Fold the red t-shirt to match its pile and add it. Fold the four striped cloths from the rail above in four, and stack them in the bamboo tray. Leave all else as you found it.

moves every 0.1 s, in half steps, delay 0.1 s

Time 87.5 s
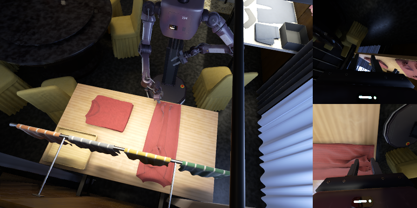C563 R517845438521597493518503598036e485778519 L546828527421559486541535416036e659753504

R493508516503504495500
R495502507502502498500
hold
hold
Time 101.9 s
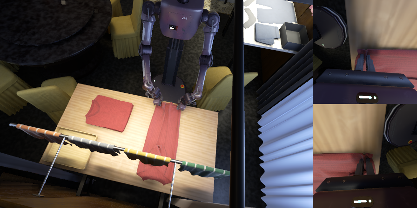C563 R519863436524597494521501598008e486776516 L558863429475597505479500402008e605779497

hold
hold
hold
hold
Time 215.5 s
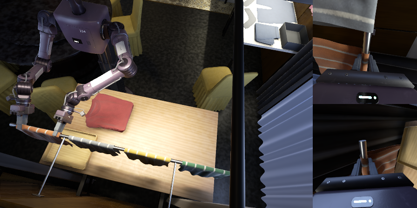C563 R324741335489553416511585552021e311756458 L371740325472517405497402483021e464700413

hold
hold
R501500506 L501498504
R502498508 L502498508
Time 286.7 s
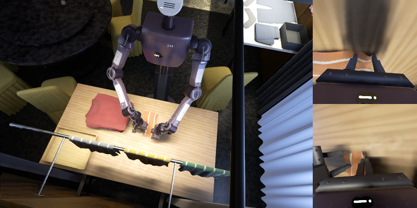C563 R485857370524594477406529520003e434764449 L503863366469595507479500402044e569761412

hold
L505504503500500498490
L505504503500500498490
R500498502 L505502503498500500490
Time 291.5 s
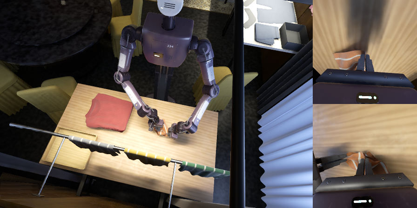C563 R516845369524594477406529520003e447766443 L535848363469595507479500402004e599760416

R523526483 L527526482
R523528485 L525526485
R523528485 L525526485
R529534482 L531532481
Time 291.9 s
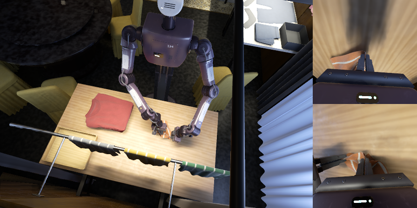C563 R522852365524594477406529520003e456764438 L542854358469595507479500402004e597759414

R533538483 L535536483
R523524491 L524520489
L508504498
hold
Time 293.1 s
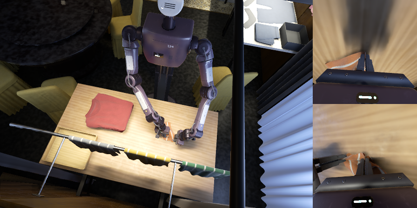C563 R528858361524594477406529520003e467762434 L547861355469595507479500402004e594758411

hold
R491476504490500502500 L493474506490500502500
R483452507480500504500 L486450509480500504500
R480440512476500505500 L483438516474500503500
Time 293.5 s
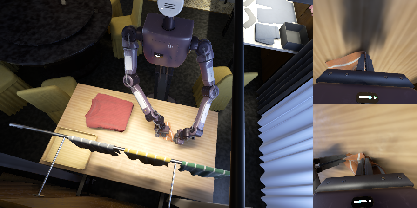C563 R526855361523593472406529518003e463763435 L546857355468595502479495402004e597759413

R480436512475500505500 L478434515473500506500
R475432509473500506500 L476430511473500506500
R473428506471500506500 L473426508473500506500
R470426504469500506500e436486517 L469424506471500508500
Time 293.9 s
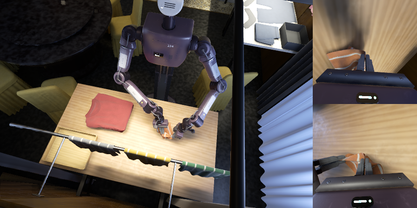C563 R522840364519587454405528513003e447765441 L542842358465592482480474406004e613759424

R471426506471500506500 L469422506471500508500
R471424510471500506500 L469420510471500506500
R469422508469500506500 L469418510471500506500
R471424506473500506500 L471422506473500506500
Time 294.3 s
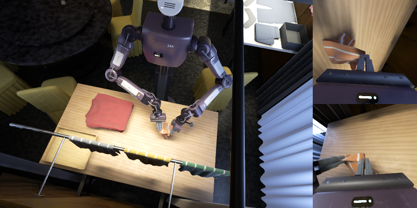C563 R515824365516575436404525506003e432760444 L535824359461584462482453414004e622755431

R474424501476500505500 L474426501476500505500
R475426499478500504500 L476428501481500506500
R475428499480500504500 L476428501480500504500
R476428501480500504500 L476426501480500504500
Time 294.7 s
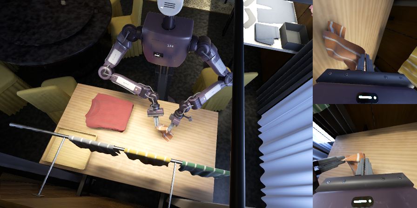C563 R510807365513563423403523502003e423751442 L530808359458574449484438423004e627752434

R478426500478500504500 L476426501480500504500
R478426500478500504500 L476426503478500504500
R476426501480500504500 L476426503478500504500
R478424500480500504500 L477426498480500504500
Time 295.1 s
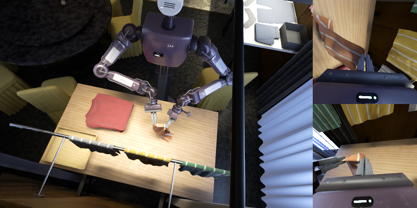C563 R504791365512551415402520499003e417741437 L524791359456564438486426434004e628750434

R481424498482500504500 L479424496482500504500
R480422494484500503500 L480422494484500503500
R480420494484500503500 L480420494484500503500
R481422496484500503500 L481420496484500503500
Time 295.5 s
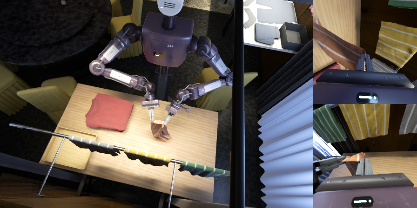C563 R500774364511540409402517496003e414730434 L520774358454554430488418444004e628750432

R481422496484502503500 L481422496484500503500
R483422495484502503500 L481420496484500503500
R483422495484500503500 L481420496484500503500
R487446498488500502500 L487444497490500502500
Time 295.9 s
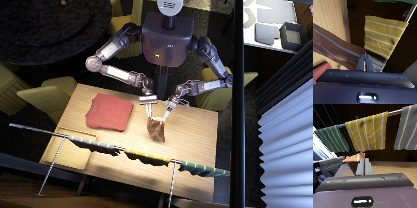C563 R496757362509529405401514494003e411721433 L516757356453545424490412454004e625751428

R495478503 L494478501
L500496502498500502500
hold
R503500504
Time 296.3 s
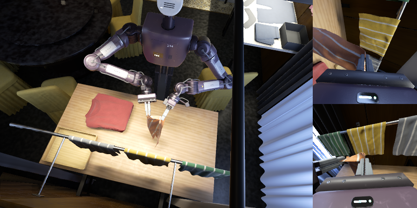C563 R494752362509526404401513494003e409718434 L514752356452542423491410457004e623751426

hold
hold
hold
hold
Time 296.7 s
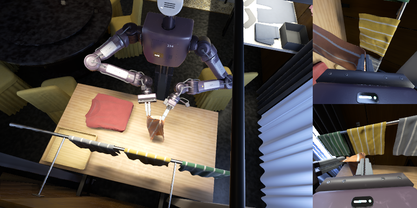C563 R495752361509526404401513494003e410718434 L515752356452542423491410457004e623751426

hold
hold
hold
hold
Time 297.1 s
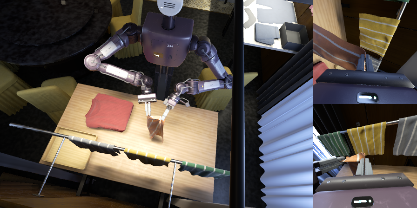C563 R495752361509526404401513494003e410718434 L515752356452542423491410457004e623751426

hold
hold
hold
hold
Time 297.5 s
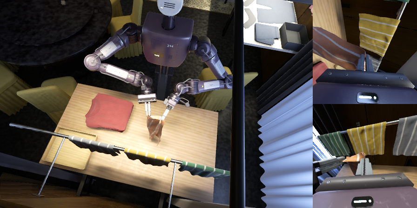C563 R495752361509526404401513494003e410718434 L515752356452542423491410457004e623751426

hold
hold
hold
hold
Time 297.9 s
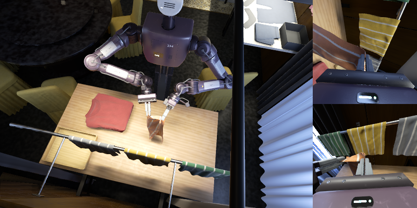C563 R495752362509526404401513494003e410718434 L515752356452542423491410457004e623751426

hold
hold
hold
hold
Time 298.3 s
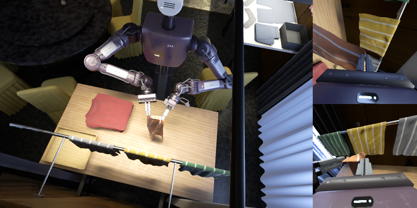C563 R495752361509526404401513494003e410718434 L515752356452542423491410457004e623751426

hold
hold
hold
hold
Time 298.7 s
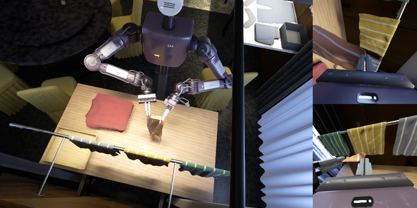C563 R495752361509526404401513494003e410718434 L515752356452542423491410457004e623751426

hold
hold
hold
hold
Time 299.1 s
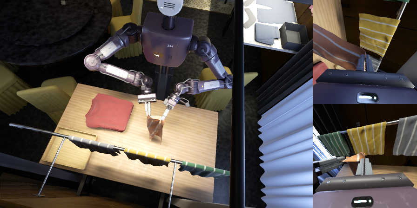C563 R495752361509526404401513494003e410718434 L515752356452542423491410457004e623751426

hold
hold
hold
hold
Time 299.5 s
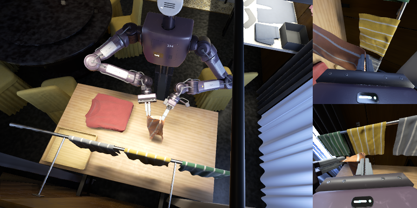C563 R495752361509526404401513494003e410718434 L515752356452542423491410457004e623751426

R495516527502500500500 L493516526504500499500
R490534551506500499500e507502494 L490532549508500498500
R488538560508500498500e506526501 L488536560508500498500
R491536557508500498500e506546509 L489538557507500496500
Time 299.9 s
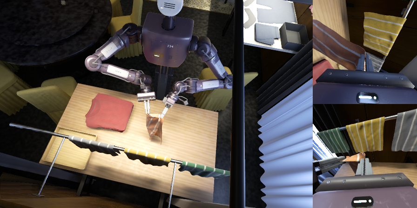C563 R493757368510529405401514494003e410718433 L513757362452545424491412453004e624751428

R502536542508500498500e508552511 L500536541507500496500
R512536528510502498500e512552510 L509534527508500498500
R517532521510502498500e515552511 L515534522510500498500
R519532523508500498500e515550513 L518534521510500498500
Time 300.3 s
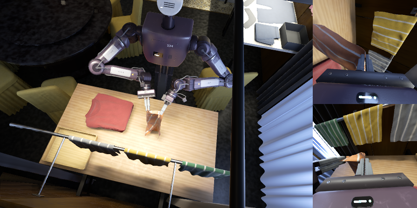C563 R494765376510536407401516496003e412729435 L514765370454551427489415448004e626749429

R526534525508500498500e521558514 L526536525510500498500
R534536528510500498500e532568516 L532538528510500498500
R537538529510500498500e535570521 L534538528510500498500
R536538527510500498500e535570532 L536538525510500498500
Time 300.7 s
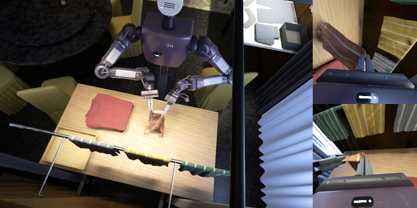C563 R500773381511542410402518497003e418742438 L520773375454557432488420441004e632746434

R536536527512500498500e537570541 L536538525510500498500
R536536527512500498500e539564543 L534538528512500498500
R534536528510500498500e539556541 L534538528512500498500
R534536528510500498500e539548541 L536540525512500498500
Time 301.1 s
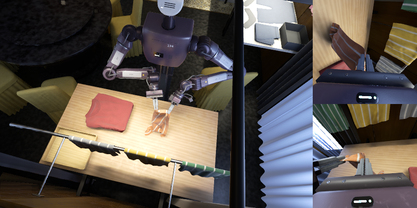C563 R508782386511550414402519498003e427758446 L528782380455563437487425435004e639738438

R536538527512500498500e539536529 L536542527512500498500
R539540529514500497500 L537542529514500497500
R539540529514500497500 L539540529514500497500
R539540529513500495500 L538540527513500495500
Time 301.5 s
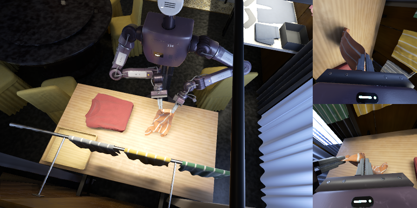C563 R517791392512558419402521500003e436767453 L537791386456570443485432428004e643729441

R536540527513500495500 L539542529515500495500
R537540529514500497500 L537540529516502497500
R539540529516500497500 L537540529514502497500
R539540529516500497500 L539542529514500497500
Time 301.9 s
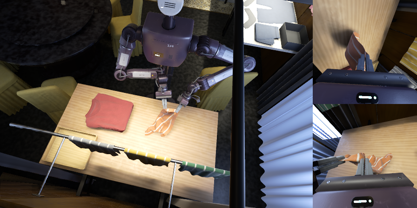C563 R526800398514566426403523503003e443771455 L546800392458577452483441421003e646720442

R537542529516500497500 L539544529516500497500
R539544531516500497500 L539546529516500497500
R537546529516500497500 L538546527516500497500
R537546529515498495500 L538546527516500497500
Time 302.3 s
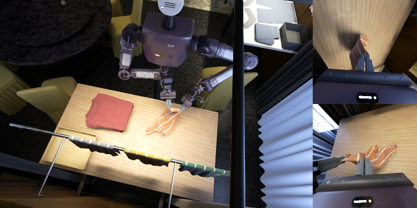C563 R535810403515574434403525506003e449774459 L555811397460583461482451414003e647715443

R537546529515498495500 L537546529515500495500
R534542528515500495500 L534542528515500495500
R522524518510500498500 L522524516510500498500
L507508507
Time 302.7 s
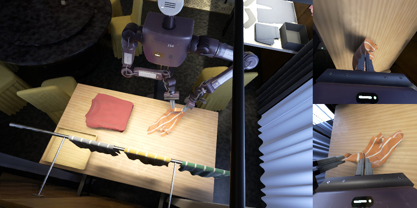C563 R543820409517581443404527509003e454777467 L563820403462588471481462409003e648714443

hold
R496498503
hold
hold
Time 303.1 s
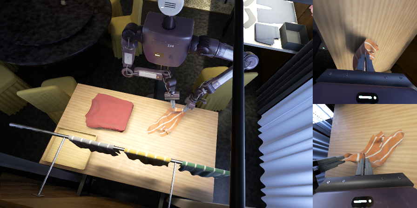C563 R543821409517581444404527509003e455777467 L563821403462588472481463409003e648714443

L498498502
L496498503
hold
hold
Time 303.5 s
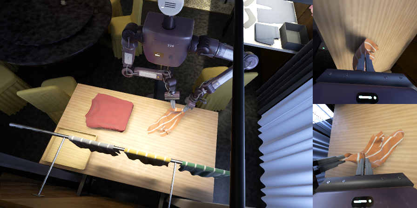C563 R543821409517581444404527509003e455777467 L563821403462588472481463409003e648714443

hold
R498498500500500500511 L499498504
R498496500500500500525
R498494500
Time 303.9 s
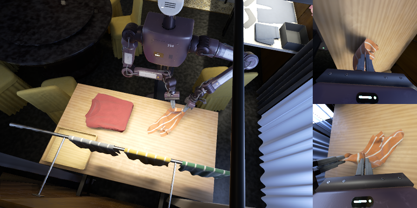C563 R543821409517581444404527509003e455777467 L563821403462588472481463409003e648714443

R496488501500500498531
R485464505
R473446509500502498500e479482445 L500500502
R472468504503510493500e478486464 L507508507504500499500
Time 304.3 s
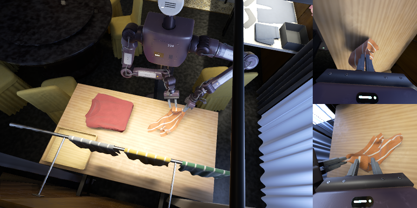C563 R541815409518581444404528509036e453777465 L563821403462588472481462409003e648714443

R476498495503520487500e488500511 L518518511508500498500
R482508493505524485500e498510539 L523524514508500498500
R482510493505526485500 L526524515508500498500
R482510493505526483500 L524522516510500498500
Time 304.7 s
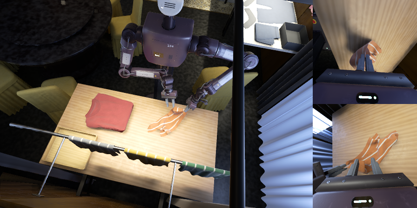C563 R536814408517581444410536524036e450776465 L567825405463590476480467407003e648714443

R482510491505524483500 L523522514509500496500
R482510489507524482500 L521524512507500496500
R482510489507526482500 L521524514508500498500
R482510491505526483500 L523522514510500498500
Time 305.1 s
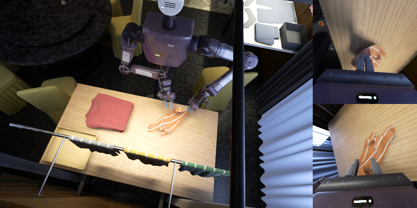C563 R533816405517581444422546543036e450778475 L572831408465592482480474405003e648715443

R484510493505524485503 L523522514510500498500
R482510493505524485500 L523522512508500498500
R482508491505524485500 L523520512506500499500
R482510491507524484500 L523520512506500499500
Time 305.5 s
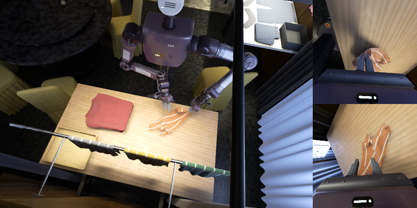C563 R529819403516582445438552559036e451778483 L578836410466593489480481404003e647716444

R482510491507524484500 L524520509505500497500
R482510491507526484500 L522520510505500497500
R482510491507526484500 L523520512506500499500
R482510491507524484500 L525522511506500499500
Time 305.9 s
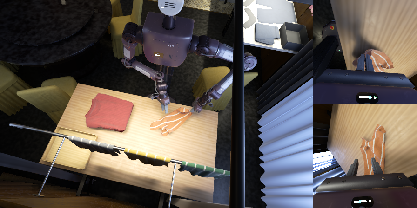C563 R525821400516583446458555572039e454779489 L583841412467594493480485403003e647718444

R482508491507524484500 L522522510506500499500
R482508491507524486500e531500522 L522520510506500499500
R482510491509524486500 L522518510506500499500
R484510491509526486500 L522516510506500499500
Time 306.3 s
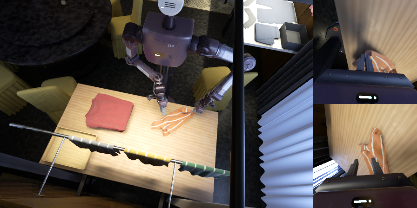C563 R522824398515584449479554582039e459778495 L589846414468595497480490403003e647720444

R482510491509526486503 L522514508504500497500
R482510491510524488500 L520512506504500497500
R482510491510524488500 L520512508504500499500
R482510491510526488500 L520510506504500499500
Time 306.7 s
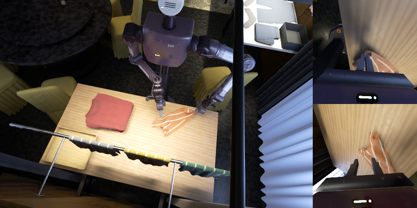C563 R518826395515587452501548588039e466778498 L594849415469595501479494402003e647721444

R482510491510526488500 L520512508506500499500
R482510491510526488500 L520512506
R482510491510526490500 L520512506504500499500
R482508491512526489500 L520512508506500499500
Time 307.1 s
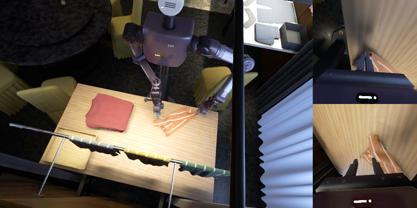C563 R514829393514589457523540589042e473778499 L599853416469595504479497402003e646722444

R482508489512526489500 L518510507
R482510491513526491500 L511504504502500498500
R482510491511526492500
R482510491511526492500e505502474
